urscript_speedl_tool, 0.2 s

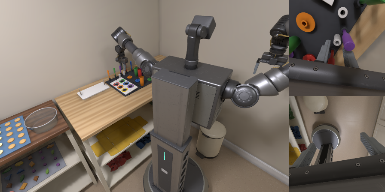R 686 482 811, 0 100 0, 78 0 -63, 110. L -253 680 1406, 0 100 0, -82 0 57, 32. Base. Camera 754, -4 59 81, 100 7 0

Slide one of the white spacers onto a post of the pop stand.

speedl(in_tool([0.000, 0.000, 0.000, 0.00, 0.00, 0.00]), a=5) # right
rq_move(0) # right
speedl(in_tool([0.000, 0.000, 0.011, 0.00, 0.00, 0.00]), a=5) # left
rq_move(181) # left
set_base([0.000, 0.000, 0.00])
